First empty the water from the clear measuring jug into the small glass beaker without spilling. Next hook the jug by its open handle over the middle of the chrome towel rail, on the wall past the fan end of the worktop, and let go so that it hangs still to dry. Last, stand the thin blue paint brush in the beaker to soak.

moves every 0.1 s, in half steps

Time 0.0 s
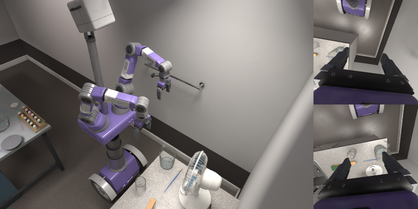C542 R486752461500600500561500579094e413689477 L519746544500600500561500579094e464685595

R500500500500500500460
R500504500500498498460
R502508502499496496460
R507516505499494490500
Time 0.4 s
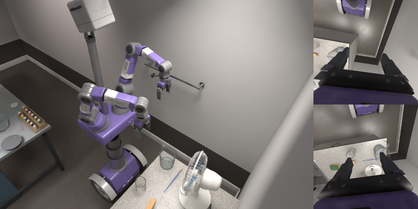C542 R487753461502600500560499580080e413689477 L519746544500600500561500579094e464685595

R509524507498490484460
R511532509497486480466
R514540510496482474500
R516546512494480471500
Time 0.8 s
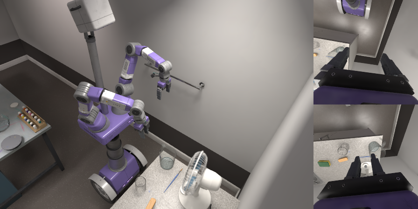C542 R490761463519598498549492587032e407688477 L519746544500600500561500579094e464685595

R516548514494478471500
R516548514496478470500
R518546514496478468500
R518546514496478468500
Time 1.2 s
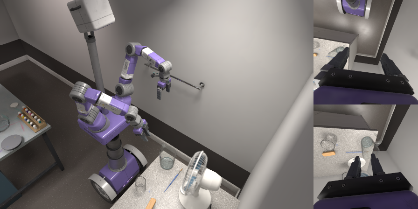C542 R493771466541591500532486594032e402687477 L519746544500600500561500579094e464685595

R516548516496478468500
R516548516496478468500
R516546516496478468500
R516546516496478468500
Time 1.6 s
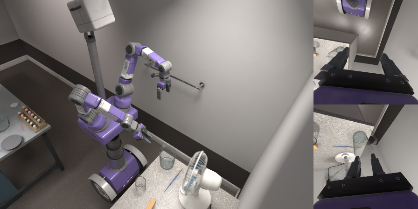C542 R497782470560580505512485598032e402689473 L519746544500600500561500579094e464685595

R516548514496478468500
R516546514496478468500
R516544516496478468500
R515544518496478468500e519560433
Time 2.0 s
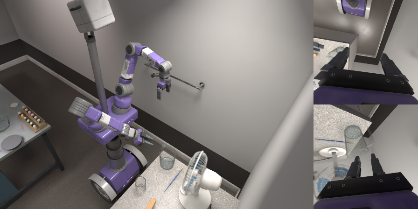C542 R500792473575564513493488599032e404698458 L519746544500600500561500579094e464685596

R515544518496480468500e523566434
R513546520496478468500e523576432
R512546516496478468500e519588433
R512546516496480470500e516594439
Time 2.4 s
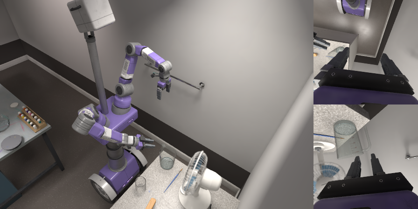C542 R503802477585546524475495597032e409714444 L519746544500600500561500579094e464685596

R512546516496482472500
R512546516497484476500
R510546513498486482500
R509540509496490488500
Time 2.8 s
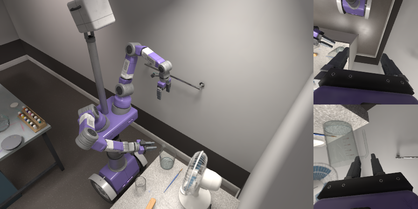C542 R506811480588533533464503593032e412734435 L519746544500600500561500579094e464685596

R509534507499496492500
R507524505499498496500
R505516503
R504508499
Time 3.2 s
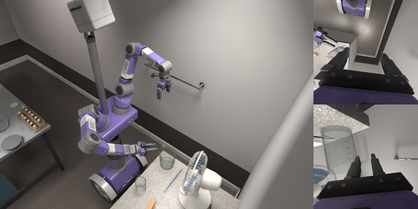C542 R507816481589531535462504593032e414741433 L519746544500600500561500579094e464685596

hold
hold
R500500502
R507500505
R515502508
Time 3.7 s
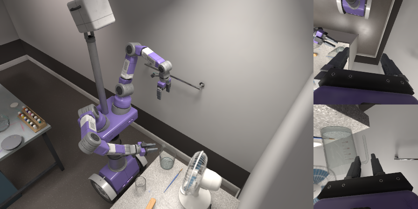C542 R507816481589531534463504593032e415742433 L519746544500600500561500579094e464685595

R528506512500498500500
R539510517
R545512520
R545514520
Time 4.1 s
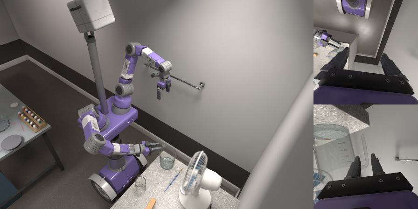C542 R514818484588531535462504592032e422745435 L519746544500600500561500579094e464685595

R536512515
R526510511
R515506506
R508502503
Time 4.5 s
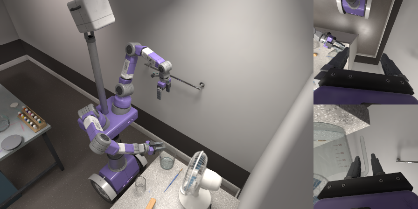C542 R521820487588531535462504592032e428748437 L519746544500600500561500579094e464685595

R504500501
hold
hold
R500500500500500500468
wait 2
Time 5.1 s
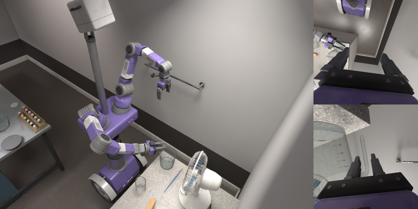C542 R522820488588531535462504592032e428748437 L519746544500600500561500579094e464685595

hold
hold
hold
hold
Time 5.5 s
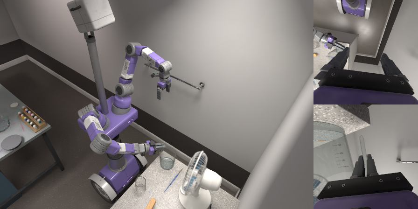C542 R522820488588531535462504592012e428748437 L519746544500600500561500579094e464685595

hold
hold
R500494500
R500484500
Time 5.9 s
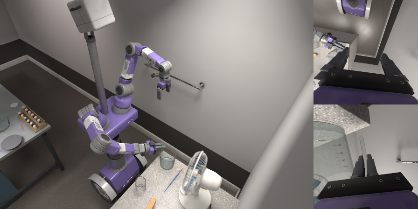C542 R522820488588531535462504592012e428747437 L519746544500600500561500579094e464685595

R500470500
R500462500
R500460500
R500462500
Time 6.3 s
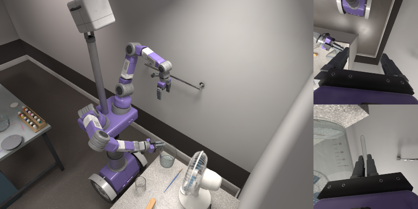C542 R522814487588531535462503592012e426741438 L519746544500600500561500579094e464685595

R500472500
R500484500
R500492500498498498500
hold
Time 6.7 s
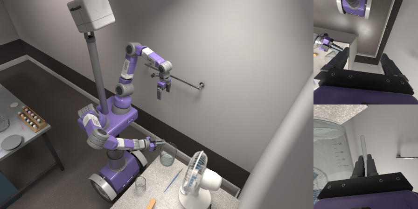C542 R522809488588531536461504592012e425738438 L519746544500600500561500579094e464685595

hold
hold
R492496497500500500500
R479492495504500501500
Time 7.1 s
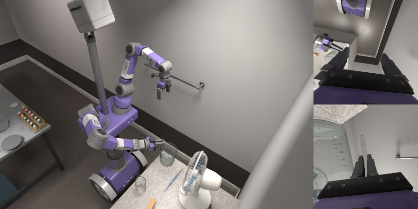C542 R521809487588531536461503592012e424738438 L519746544500600500561500579094e464685595

R464488489506498503500
R453484484511498505500
R437478480515496506500
R424474476517496508500
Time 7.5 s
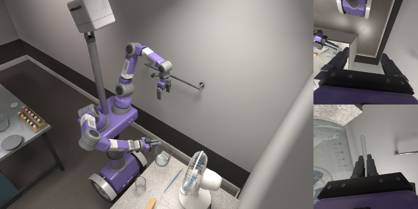C542 R511805484586531540460493591012e413736434 L519746544500600500561500579094e464685595

R411468472521496509500
R403466469524494511500
R399466467524494513500
R399466469526494513500
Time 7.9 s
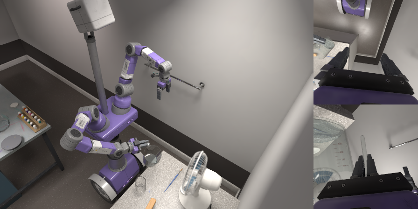C542 R491799478582531548458474587012e390730433 L519746544500600500561500579094e464685595

R399466471526494513500
R401466471526494513500
R415468467526494513500
R430470461526494513500
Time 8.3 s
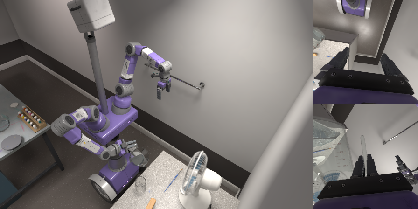C542 R473792472578529556459456580012e382714442 L519746544500600500561500579094e464685595

R452474456526494513500
R469478454526494515500
R490482453526496515500
R504486453526496513500
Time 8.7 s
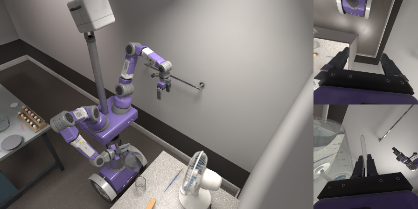C542 R463787462572525565462435566012e382712444 L519746544500600500561500579094e464685595

R514490458522498511500
R517492463517498510500
R516494472513500506500
R511496480509500505500
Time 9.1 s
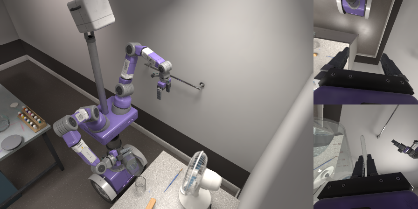C542 R466785454569520570467423555012e386716441 L519746544500600500561500579094e464685596

hold
R501498496
R502498500500500500500
hold
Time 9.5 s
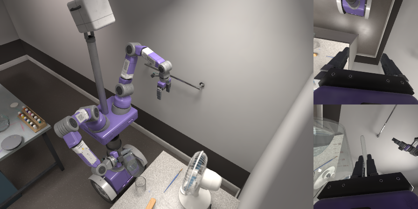C542 R467785452568520570468422554012e386717440 L519746544500600500561500579094e464685595

R500500500
hold
hold
R502496498502500502500
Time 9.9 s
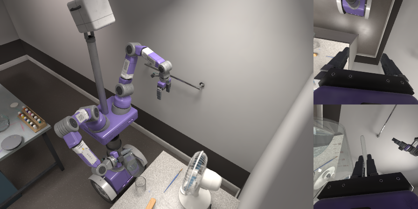C542 R467785452568520570468422553012e387717440 L519746544500600500561500579094e464685595

R503494495505500503500
R505492491509500505500e499506496
R507490489511502507500e499508494
R510488486511502509500
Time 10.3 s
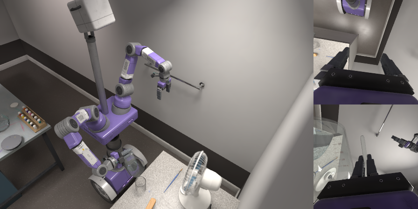C542 R468784451568519571471417549012e387718439 L519746544500600500561500579094e464685595

R510486485511502509500
R510488486513500508500
R508488487513500506500
R508490487511500505500
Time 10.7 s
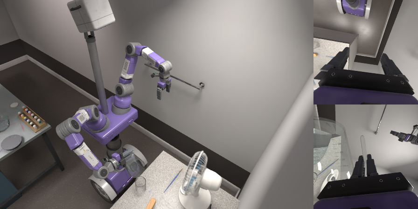C542 R470781448567516573477412541012e389719438 L519746544500600500561500579094e464685595

R507490489509502505500
R507490491509500505500
R507490491509500505500
R507494489509500505500
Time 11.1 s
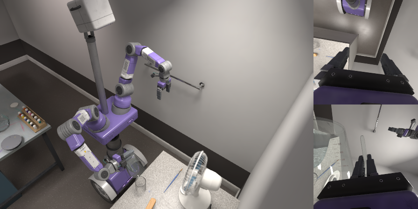C542 R472779445566514573481408535012e391720438 L519746544500600500561500579094e464685595

R505494491507500505500
R505492491507500505500
R505492491507500505500
R507494491508500503500
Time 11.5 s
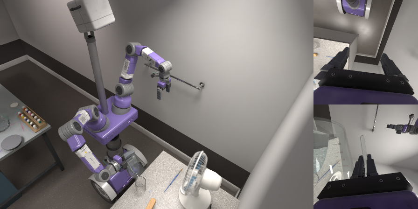C542 R473778443566513574484406530012e392721437 L519746544500600500561500579094e464685595

R507494491508500503500
R507494489509502505500
R507492489507502505500
R505492491507500505500
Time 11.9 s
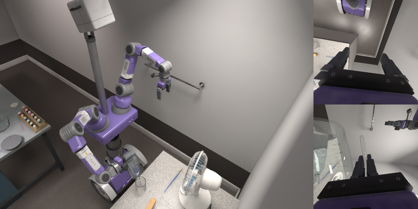C542 R474777441566510574488404524012e393723437 L519746544500600500561500579094e464685595

R507492491509500505500
R507494491509500505500
R507494489509500505500
R507494489509500505500
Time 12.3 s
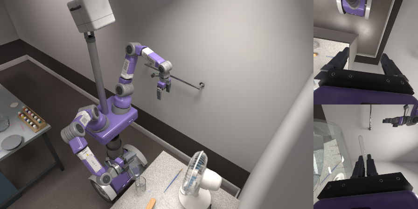C542 R476775439565508575491402518012e395724436 L519746544500600500561500579094e464685595

R507494489509500505500
R507494489509500505500
R508494487509500505500
R510494486509500505500
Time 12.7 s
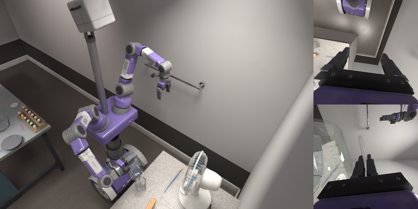C542 R477774437565506576494401513012e397726435 L519746544500600500561500579094e464685595

R510492485511500507500
R512492482513500508500
R511492480513500508500
R513492480513500508500
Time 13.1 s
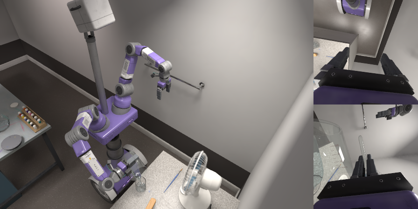C542 R479773432564503576501400503012e400730434 L519746544500600500561500579094e464685595

R513494480513502508500
R512496482513502508500
R508496487511500507500
R505496493
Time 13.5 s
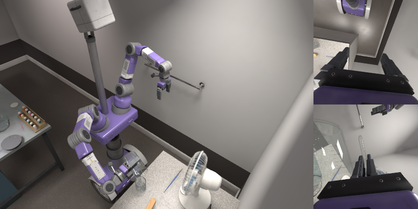C542 R482772429565499576506400494012e402733433 L519746544500600500561500579094e464685595

R503498495502500502500
hold
hold
hold
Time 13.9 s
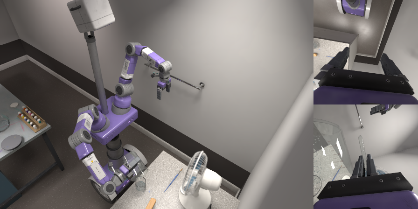C542 R482772428565499576507401493012e403734433 L519746544500600500561500579094e464685595

hold
hold
hold
hold
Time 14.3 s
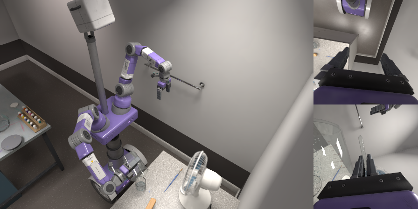C542 R482772428565499576507401493012e403734433 L519746544500600500561500579094e464685595

hold
hold
hold
hold
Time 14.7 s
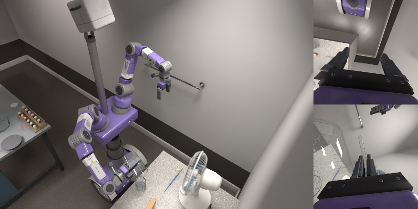C542 R482772428565499576507400493012e403734433 L519746544500600500561500579094e464685595

hold
hold
hold
R497500506498500498500
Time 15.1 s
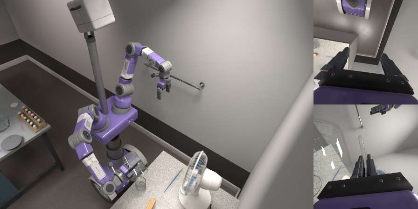C542 R482772428565499576507400493012e403734433 L519746544500600500561500579094e464685595

R492500513495500497500
R485498522489500493500e476480505
R480498531485500490500
R473498542480500489500
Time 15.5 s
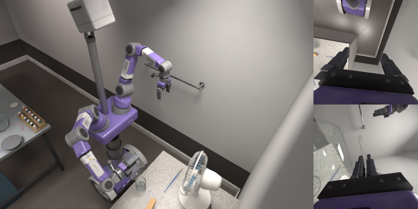C542 R480772433565502576502400501012e399730434 L519746544500600500561500579094e464685595

R473498552478500487500
R476500562474498483500
R483504571469498482500 L500502500500500500460
R496510577469498482500 L503506495500502502460
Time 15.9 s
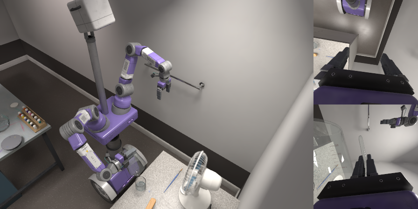C542 R475772446565509575490403520012e393719439 L519746544500600500561500579094e464685595

R509516582471500482500 L509512489503504504460
R524522586471500482500 L515522478505506505500
R536524588471498482500e505488507 L520532467505508507500
R545526591471498482500e512498500 L526542456507512509466
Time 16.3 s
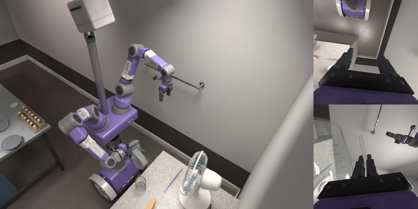C542 R478776462567515573478410538011e392713442 L521749541497600502564500577073e471685590

R549530592472500484500e520504497 L531550449508514511500
R551530594472500484500 L533556445510514513500
R551530592473500481500 L535558445510514513500
R551528592473500481500 L537558443510516513500
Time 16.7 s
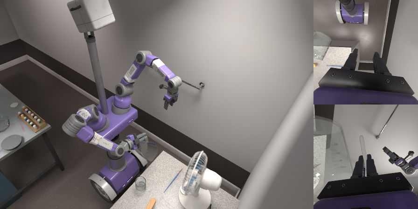C542 R490783484569522569466426558011e398716441 L529762528487599511572502570047e485691575

R551528592472500484500 L535558443510516513500
R550528588474500483500 L533554447508514511500
R546526583475500483500 L530552452507514509500
R544524583476500485500e571534502 L525550460507512509500
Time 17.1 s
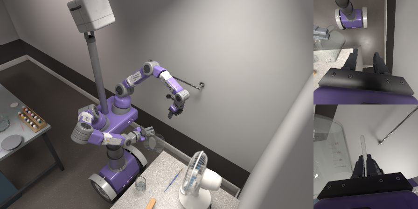C542 R500788501572526565458441569011e408727436 L535772518481596518578504562047e497703559

R544524583476500485500e600498535 L518552467507510509500
R545524581476500485500 L513554478505508507500
R545524575476502485500 L507558489503506504500
R539520561478502487500 L498558498500504502500
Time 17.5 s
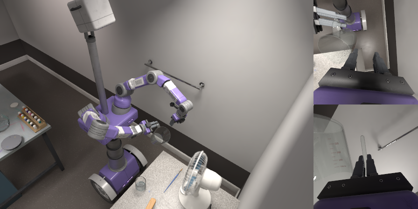C542 R509794519574529561452459578011e429725446 L539784512476594525582506557047e503712550

R529516549482502488500 L489556508
R521510535489502491500 L487552512
R515506524493500495500 L489544512
R510502511495500497500 L491536509
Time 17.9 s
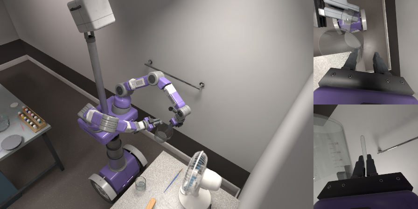C542 R514797529577530557450471582011e440724455 L537796513476594525583506556047e504714550

R503502504 L493526507
L495516505
L498508502
hold
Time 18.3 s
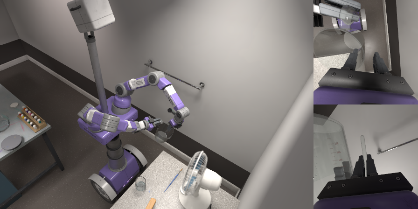C542 R515798530577530557450473582011e441724456 L536801514476594525583506556047e505714551

hold
L498500500500500500460
L498500500500500500460
L500500500500500500460
